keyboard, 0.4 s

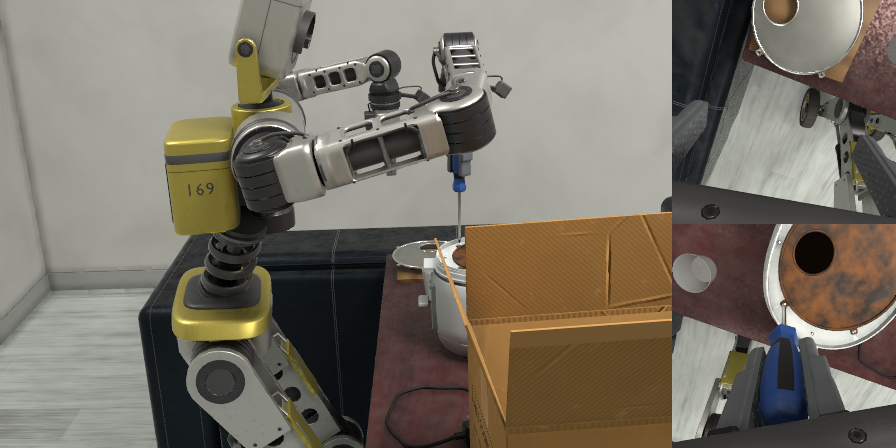R 187 494 1670, -2 100 1, 49 1 -87, 24. L 74 576 2020, 0 100 0, 6 0 -100, 110. Base. Camera 817, -2 33 94, 100 7 0

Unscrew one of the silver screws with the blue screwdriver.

R> a1 w2 k1 e46 x24
